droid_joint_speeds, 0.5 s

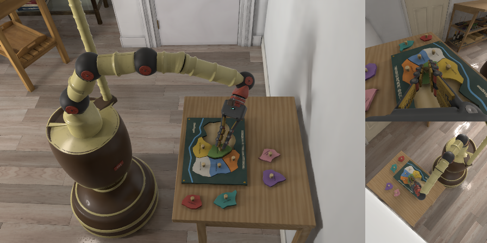R joints -40 33 45 37 132 -97 126, 649 258 60, 18 -82 -54, -98 -22 0, 13. Torso joints 43. Camera 1145 -432 1239, -46 45 -77, 76 65 -8

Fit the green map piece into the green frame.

[0.00, 0.02, 0.01, 0.00, 0.00, 0.01, 0.02, 1.00, 0.000]
